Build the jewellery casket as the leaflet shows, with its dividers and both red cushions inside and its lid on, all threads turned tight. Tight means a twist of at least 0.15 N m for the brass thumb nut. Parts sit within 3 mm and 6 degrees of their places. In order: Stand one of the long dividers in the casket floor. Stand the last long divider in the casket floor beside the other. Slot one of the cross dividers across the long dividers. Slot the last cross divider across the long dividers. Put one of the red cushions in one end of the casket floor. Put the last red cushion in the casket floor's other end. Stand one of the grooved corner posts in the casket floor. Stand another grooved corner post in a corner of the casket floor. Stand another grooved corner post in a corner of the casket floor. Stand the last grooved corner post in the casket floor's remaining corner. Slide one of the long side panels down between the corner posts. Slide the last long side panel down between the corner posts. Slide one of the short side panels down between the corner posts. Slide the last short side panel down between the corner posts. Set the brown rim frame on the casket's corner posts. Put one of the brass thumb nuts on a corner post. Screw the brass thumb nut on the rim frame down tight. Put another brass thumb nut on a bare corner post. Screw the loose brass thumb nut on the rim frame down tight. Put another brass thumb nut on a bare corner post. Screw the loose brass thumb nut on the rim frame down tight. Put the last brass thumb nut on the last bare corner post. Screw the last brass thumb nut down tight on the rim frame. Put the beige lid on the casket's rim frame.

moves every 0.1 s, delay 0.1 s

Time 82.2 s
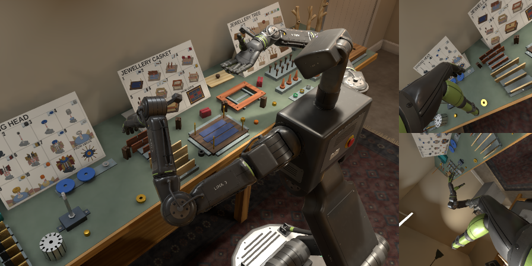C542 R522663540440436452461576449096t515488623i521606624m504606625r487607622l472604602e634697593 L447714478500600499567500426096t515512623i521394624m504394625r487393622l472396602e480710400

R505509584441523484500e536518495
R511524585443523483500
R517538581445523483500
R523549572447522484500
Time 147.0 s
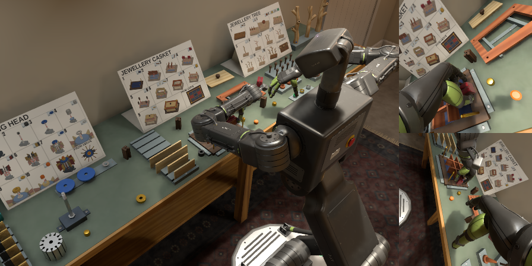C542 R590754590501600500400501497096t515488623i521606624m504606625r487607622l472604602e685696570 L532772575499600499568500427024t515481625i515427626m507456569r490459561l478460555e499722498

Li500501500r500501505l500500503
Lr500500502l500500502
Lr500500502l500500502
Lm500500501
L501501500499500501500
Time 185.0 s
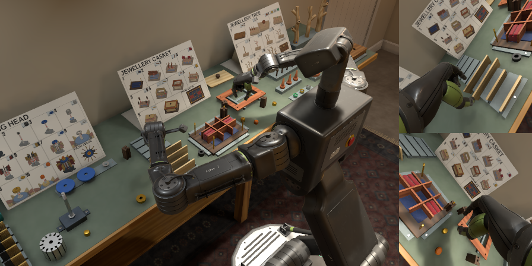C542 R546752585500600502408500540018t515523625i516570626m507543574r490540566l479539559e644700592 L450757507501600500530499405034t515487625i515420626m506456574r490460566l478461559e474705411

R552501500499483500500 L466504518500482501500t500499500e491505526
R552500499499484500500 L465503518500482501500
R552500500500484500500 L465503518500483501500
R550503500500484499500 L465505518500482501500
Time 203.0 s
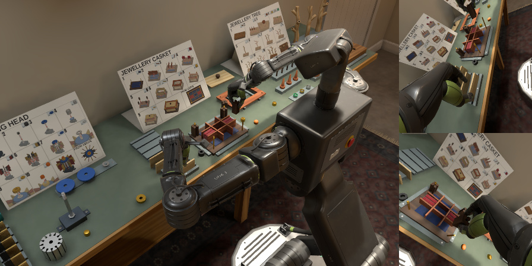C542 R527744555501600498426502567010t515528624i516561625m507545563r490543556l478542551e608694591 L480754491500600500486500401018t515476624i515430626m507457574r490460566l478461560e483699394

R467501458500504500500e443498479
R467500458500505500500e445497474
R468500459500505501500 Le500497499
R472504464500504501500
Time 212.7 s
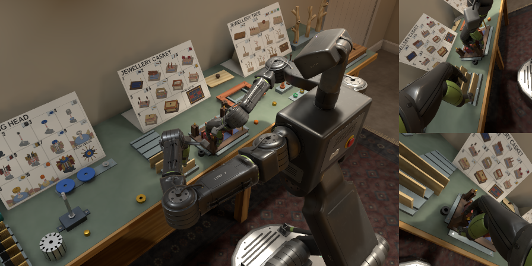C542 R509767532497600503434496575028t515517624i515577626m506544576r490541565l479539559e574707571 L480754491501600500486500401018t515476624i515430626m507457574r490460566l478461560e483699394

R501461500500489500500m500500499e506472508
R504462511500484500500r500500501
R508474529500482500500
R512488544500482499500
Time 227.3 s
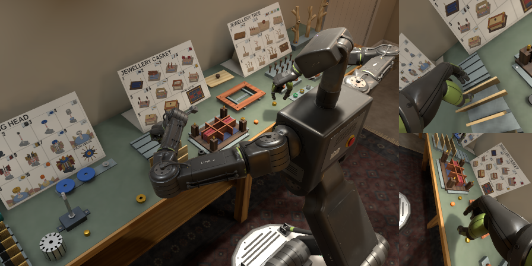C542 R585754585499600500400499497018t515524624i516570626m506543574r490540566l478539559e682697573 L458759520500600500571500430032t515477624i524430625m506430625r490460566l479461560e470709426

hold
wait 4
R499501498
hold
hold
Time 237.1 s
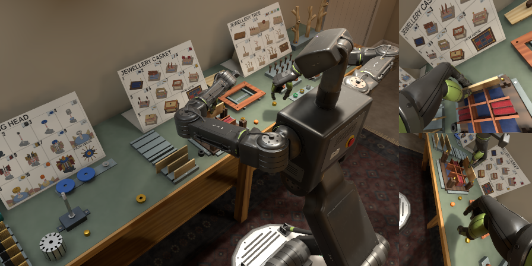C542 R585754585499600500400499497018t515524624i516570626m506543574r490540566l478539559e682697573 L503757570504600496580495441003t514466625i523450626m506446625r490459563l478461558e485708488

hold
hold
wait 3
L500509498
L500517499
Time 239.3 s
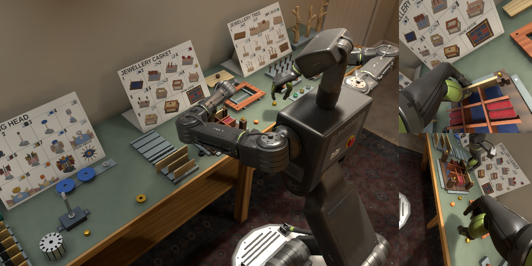C542 R585754585499600500400499497018t515524624i516570626m506543574r490540566l478539559e682697573 L503768570503600498580496440003t514466625i523450626m506446625r490459563l478461558e486714487

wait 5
Lt501498499m500501500
Lt499500500i500499500m500501500
Lt500502500i500498501m500498500
Lt500504500i500495501m500495500
Lt501505499i501487500m500494500r500500501
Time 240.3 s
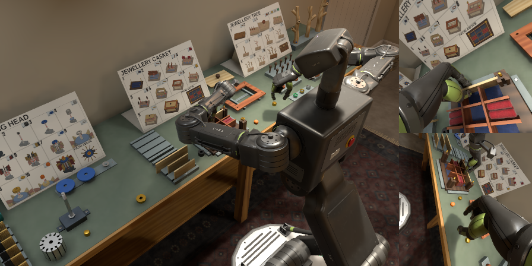C542 R585754585499600500400499497018t515524624i516570626m506543574r490540566l478539559e682697573 L503768570503600498580496440006t514468625i523450626m506445625r490459563l478461558e486714487

Lt501503499i500488500r500500502l500500501
Lt501498500i501490500
Li500498499l500500501
Lt500497500m500499500r500500501
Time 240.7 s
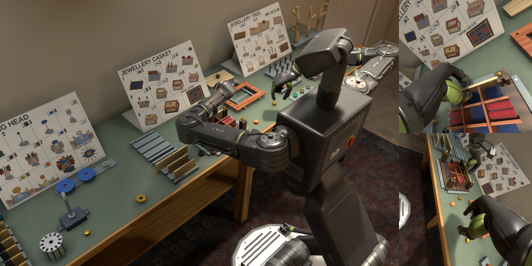C542 R585754585499600500400499497018t515524624i516570626m506543574r490540566l478539559e682697573 L503768570503600498580496440016t515470625i523437626m506440625r490459565l478461559e486714487

Lt500498500l501500501
hold
hold
hold
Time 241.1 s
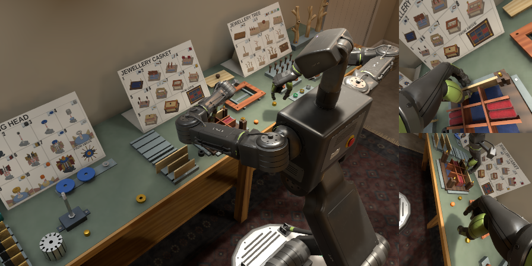C542 R585754585499600500400499497018t515524624i516570626m506543574r490540566l478539559e682697573 L503768570503600498580496440013t515468625i523439625m506439625r490459566l479461560e486714487

L500490499t500508500i501491501m500491501
L499477498t500509500
L498465496500501500500i500492500e494479498
L495461491500502500500m500497500e491476494
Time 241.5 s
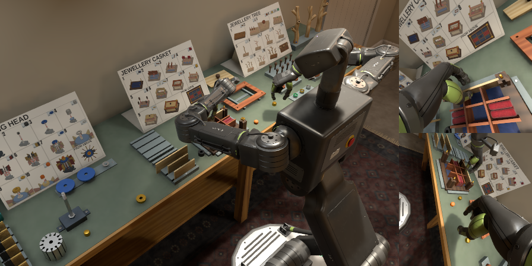C542 R585754585499600500400499497018t515524624i516570626m506543574r490540566l478539559e682697573 L503761570503600498580496440028t515475625i524432626m507431626r490459566l479461560e484710487

L485473477500502501500e483483479
L473490461501502501500e475493461
L468500454501503500500e474497452
L468501453500503500500
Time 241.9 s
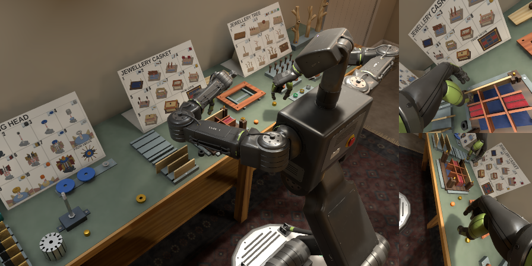C542 R585754585499600500400499497018t515524624i516570626m506543574r490540566l478539559e682697573 L495751558501600499578498437032t515476625i523430625m507430626r490459566l479461560e475705472

L469501453500502500500
L470501454500502500500
L469500454500503500500
L469500454500503500500e494494442
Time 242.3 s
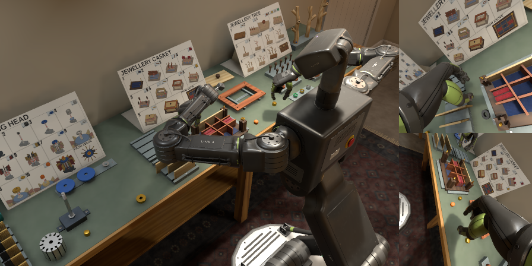C542 R585754585499600500400499497018t515524624i516570626m506543574r490540566l478539559e682697573 L482752538501600499575499434032t515476625i523429625m507429626r490459566l479461560e469705448

L469501453500502501500e498492441
L469502455501502501500e503492443
L473506461501502500500
L479511468500502500500
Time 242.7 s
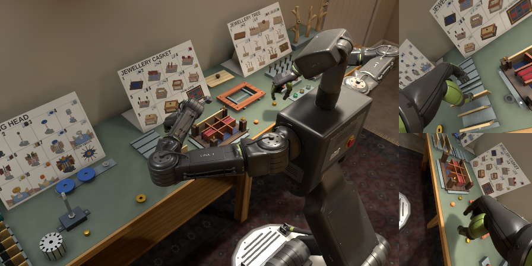C542 R585754585499600500400499497018t515524624i516570626m506543574r490540566l478539559e682697573 L468752519500600500573500432032t515476625i523429625m507429626r490459566l479461560e470703424

L488516482
L496517494
L500512499
hold
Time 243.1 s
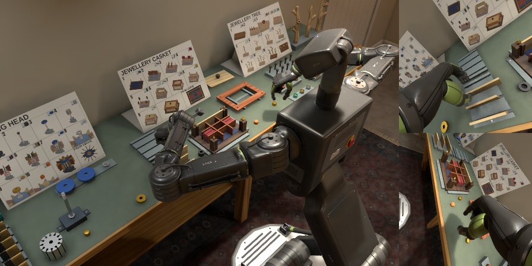C542 R585754585499600500400499497018t515524624i516570626m506543574r490540566l478539559e682697573 L464758512500600500572500430032t515476625i523429625m507429626r490459566l479461560e471704419

hold
hold
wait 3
L501501501
hold
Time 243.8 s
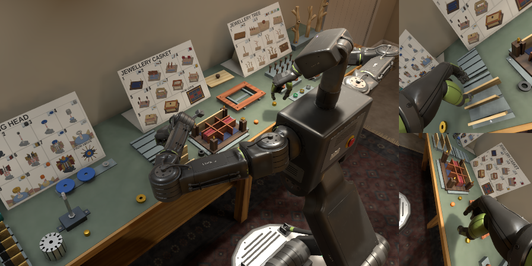C542 R585754585499600500400499497018t515524624i516570626m506543574r490540566l478539559e682697573 L464758513500600500572500430032t515476625i523429625m507429626r490459566l479461560e471705419

hold
hold
L501505499500501500500t500493500i500505500m500506500
L501510499
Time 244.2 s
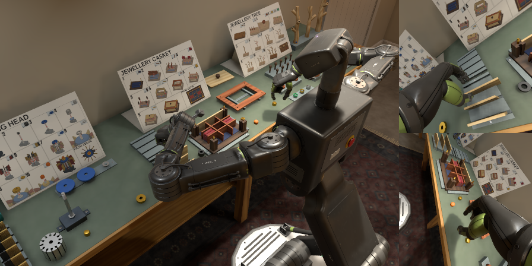C542 R585754585499600500400499497018t515524624i516570626m506543574r490540566l478539559e682697573 L464760513500600500571499430026t515473625i523432625m507432626r490459566l479461560e471705419

L501515499t500493500i500505500m500506500
L501517499t500495500i500505500m500506500
L501517499501500500500t500495500i500505500m500506500
L500515499t500495500i500505500m500506500
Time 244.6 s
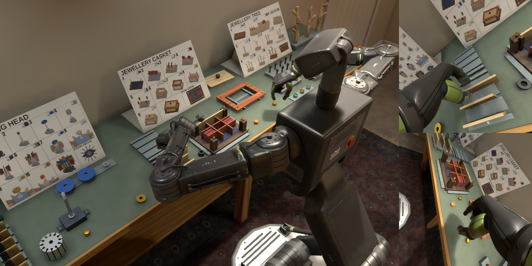C542 R585754585499600500400499497018t515524624i516570626m506543574r490540566l478539559e682697573 L464765513500600500571500430014t515467625i523437625m507439626r490459566l479461560e471707420

L500512499t500494500i500505500m500506500
L500509499t500494500i500505500m500506500
Lt500494500i500505500m500506500
Lt500499499i500505500m500501499
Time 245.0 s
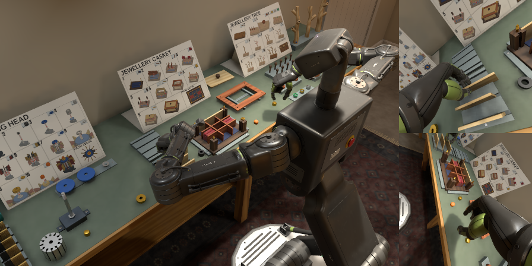C542 R585754585499600500400499497018t515524624i516570626m506543574r490540566l478539559e682697573 L464769513500600500571500430003t515463626i524444626m507444627r490459566l479461560e472709420

Li500506500
Lt501494498i500501499m499505498
Lr500500499l500500499
L501499500r500500498
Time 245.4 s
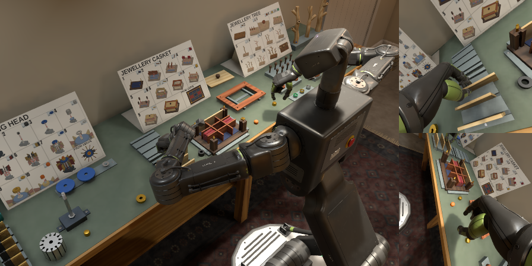C542 R585754585499600500400499497018t515524624i516570626m506543574r490540566l478539559e682697573 L464769513500600500571500430003t515463625i524445625m506445627r490459565l479461559e472709420

L501490500l500499498
L500478500
L500465499
L501455499e499482498
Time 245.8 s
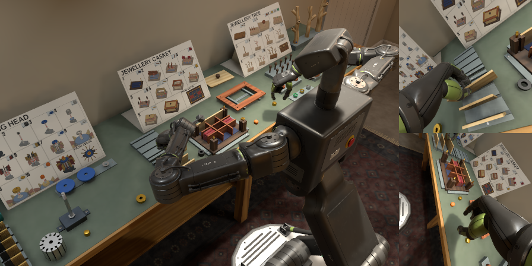C542 R584754585499600500400499497018t515524624i516570626m506543574r490540566l478539559e682697573 L464758513500600500571500430003t515462625i524444625m506446627r490459564l479460558e471706419

L504451502499500500500e497480503
L510454506498500499500
L526473515497501497500
L540490525496500496500
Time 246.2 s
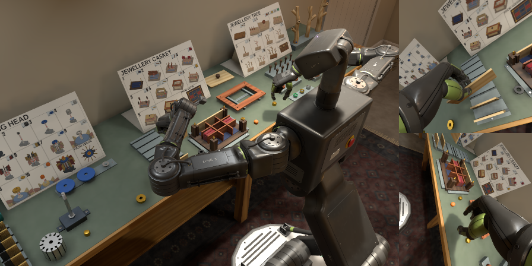C542 R585754585500600500400499497018t515524624i516570626m506543574r490540566l478539559e682697573 L470742516502600498571497430003t515462625i524444625m506446627r490459564l479460557e470700424

L547500529496500496500t499494499i499503500m500503499r500500499
L547500530496500496500e497495553
L547500529496500496500
L547501528496500496500
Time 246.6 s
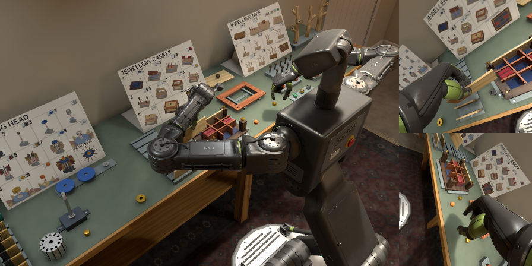C542 R585754585500600500400500497018t515524624i516570626m506543574r490540566l478539559e682698573 L493742531509599491571488430003t515462626i523444626m506445627r490459563l479460557e468699447

L547501528496500496500
L547501528496500496500
L545501527497500496500e517494551
L541501524497500497500e519494545
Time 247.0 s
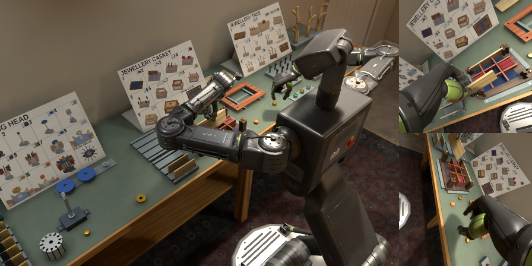C542 R585754585499600500400499497018t515524624i516570626m506543574r490540566l478539559e682698573 L512742543514598486570480431003t515462626i523444626m506445627r490459563l479460557e474698470

L533502519497500497500
L525504514
L515510508499500498500
L507517503499500498500
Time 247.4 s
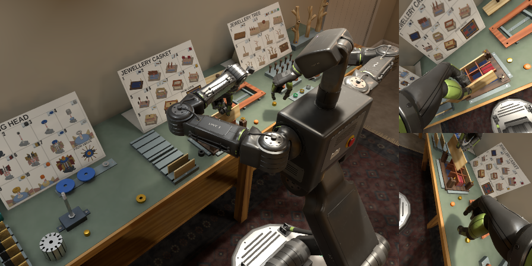C542 R585754585499600500400499497018t515524624i516570626m506543574r490540566l478539559e682697573 L522744549517597483569476432003t515462626i523444626m506445627r490459563l479460557e480699482

L502519500
L500516499500500499500
L500510499
L500504499
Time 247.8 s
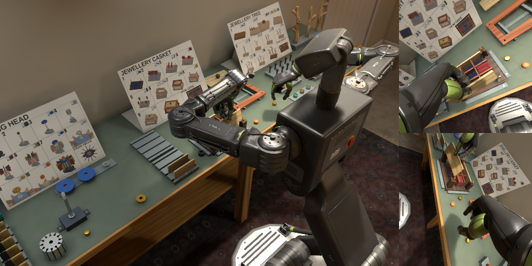C542 R585754585499600500400499497018t515524624i516570626m506543574r490540566l478539559e682697573 L522750549519597482569474432003t515462626i523444626m506445627r490459563l479460557e480703482

hold
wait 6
L499500498
hold
hold
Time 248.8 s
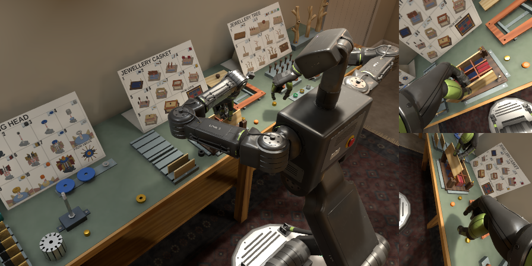C542 R585754585499600500400499497018t515524624i516570626m506543574r490540566l478539559e682697573 L522750549518597482569474432003t515462626i523444626m506445627r490459563l479460557e480703482

hold
L500501498501502499500
L499503498504507498500
L498504498505508498500
L498505499503505499500
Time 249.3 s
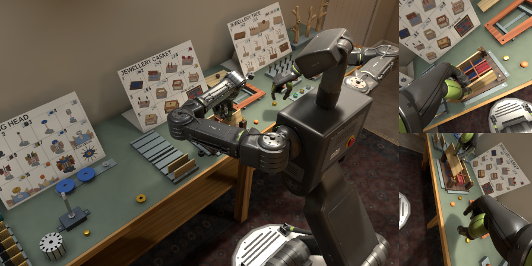C542 R585754585499600500400499497018t515524624i516570626m506543574r490540566l478539559e682697573 L522751549519597484563476426003t515462626i523444626m506445627r490459563l479460557e478704479

hold
L500503499500501500500
L500502499
L499502499500501500500
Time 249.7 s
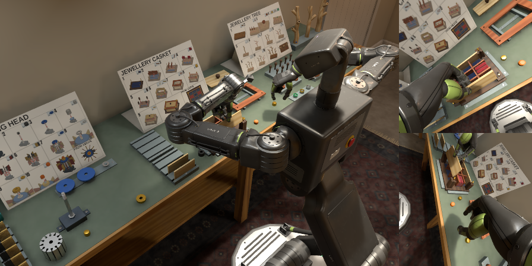C542 R585754585499600500400499497018t515524624i516570626m506543574r490540566l478539559e682697573 L522752549519597485561476425003t515462626i523444626m506445627r490459563l479460557e478705478

L499502499
L499502499500500501500
L500502499
L501502499500499502500
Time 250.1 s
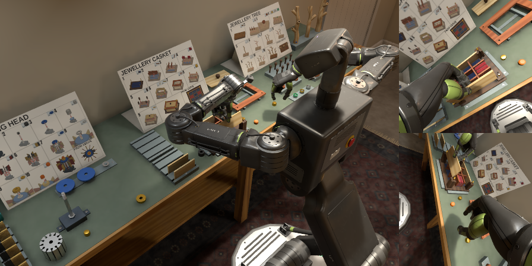C542 R585754585499600500400499497018t515524624i516570626m506543574r490540566l478539559e682697573 L521753549518597484561476424003t515462626i523444626m506445627r490459563l479460557e478705479

L501501498501499503500
L500500498500500500500
L499501499500500499500
L499501499
